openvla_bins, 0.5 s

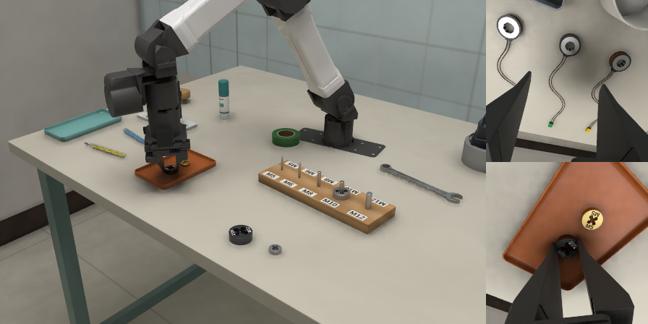R -143 7 1045, 3 89 46, 99 -8 9, 24. L 522 120 579, 4 90 44, 83 22 -52, 75. Camera 491, -2 -89 -45

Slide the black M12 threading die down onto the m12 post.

126 129 128 127 127 130 132 128 128 128 128 128 128 255
